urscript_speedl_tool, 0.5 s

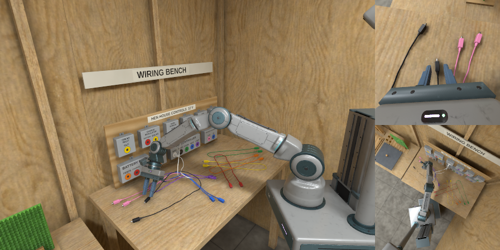R -224 621 863, -25 85 -46, -88 0 47, 31. Base. Camera 658, -2 31 95, 100 5 0

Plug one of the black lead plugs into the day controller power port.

speedl(in_tool([-0.011, 0.000, 0.017, 0.00, 0.00, 0.00]), a=5)
rq_move(184)
set_base([0.000, 0.000, 0.000])
